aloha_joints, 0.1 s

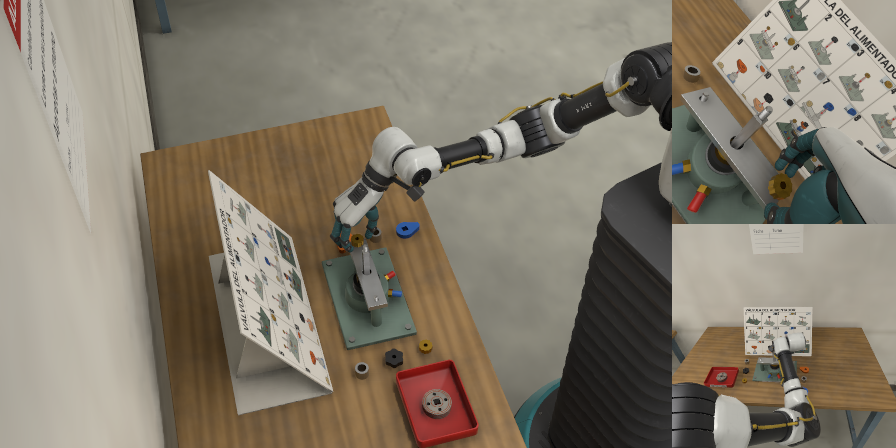R joints 10 37 94 38 -66 -1, 492 -437 112, 0 -2 -100, 100 6 -1, 36, tips 15 21 124, 24 72 125, 6 72 125, -10 39 65, -21 39 58. Torso joints 447. Base. Camera 1062 681 1562, -28 -61 -74, -88 48 -5
[0.177, 0.652, 1.633, 0.656, -1.155, -0.025, 0.38, 0.015, 0.021, 0.124, 0.024, 0.072, 0.125, 0.006, 0.072, 0.125, -0.010, 0.039, 0.065, -0.021, 0.039, 0.058, 0.447, 0.000, 0.000, 0.000]

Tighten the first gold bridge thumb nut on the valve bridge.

[0.273, 0.721, 1.492, 1.031, -1.227, -0.554, 0.38, 0.015, 0.021, 0.124, 0.024, 0.072, 0.125, 0.006, 0.073, 0.126, -0.010, 0.040, 0.066, -0.021, 0.039, 0.060, 0.447, 0.000, 0.000, 0.000]
